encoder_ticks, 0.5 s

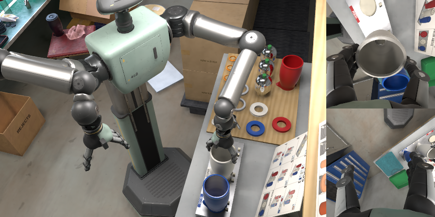R joints -2 135 22 124 -73 46 51, 384 -352 1367, -1 0 -100, 0 100 0, 126, tips 0 -75 145, 23 74 147, 0 74 147, -23 74 147. L joints 93 22 -113 98 -68 -1 -8, 499 94 1023, 0 0 -100, 99 11 0, 106, tips 0 63 145, 23 -56 147, 0 -60 147, -23 -56 147. Torso joints 922. Base. Camera 1048 -482 2300, -56 32 -76, 62 78 -12
2029,3587,2296,3461,1212,2573,2627,126,0,-75,145,23,74,147,0,74,147,-23,74,147,3102,2299,764,3167,1273,2040,1957,106,0,63,145,23,-56,147,0,-60,147,-23,-56,147,922,0,0,2048

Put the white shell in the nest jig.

2029,3587,2296,3461,1212,2573,2627,126,0,-75,145,23,74,147,0,74,147,-23,74,147,3099,2299,763,3165,1277,2036,1954,90,0,32,146,23,-42,148,0,-38,148,-23,-40,147,922,0,0,2048
